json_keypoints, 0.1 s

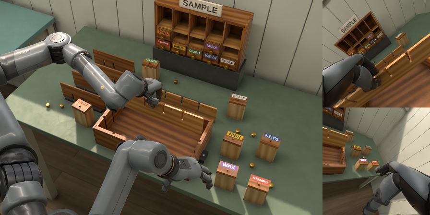R 442 -436 261, -1 -1 -100, 96 -27 -1, 96, tips 17 -13 122, 29 106 123, 6 107 125, -18 107 121. L 582 -85 202, 8 3 -100, -89 -44 -8, 1, tips 17 -36 123, 24 -54 125, 6 -54 124, -13 -42 57. Base. Camera 71 -846 1164, 39 56 -73, 81 -58 0
{"right": {"points": [442.8, -435.3, 380.8, 385.8, -420.8, 261.2, 497.5, -452.0, 260.4], "thumb": [16.8, -12.7, 121.9], "index": [29.1, 106.0, 123.5], "middle": [5.6, 107.0, 124.6], "ring": [-18.0, 106.8, 121.1]}, "left": {"points": [572.6, -88.3, 321.9, 572.4, -89.4, 201.5, 591.2, -80.1, 203.2], "thumb": [16.6, -36.4, 123.2], "index": [24.1, -54.1, 125.0], "middle": [5.6, -53.9, 124.1], "ring": [-13.5, -42.2, 57.0]}, "base": [0.0, 0.0, 0.000]}

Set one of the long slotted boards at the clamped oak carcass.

{"right": {"points": [443.1, -434.8, 380.7, 386.1, -420.3, 261.1, 497.8, -451.5, 260.3], "index": [29.1, 105.9, 123.5]}, "left": {"points": [564.5, -92.9, 321.9, 563.7, -93.7, 201.5, 582.0, -84.7, 203.1], "thumb": [18.5, -50.9, 118.3], "index": [23.1, -46.3, 121.8], "middle": [5.6, -47.9, 121.3], "ring": [-13.3, -41.5, 57.4]}}
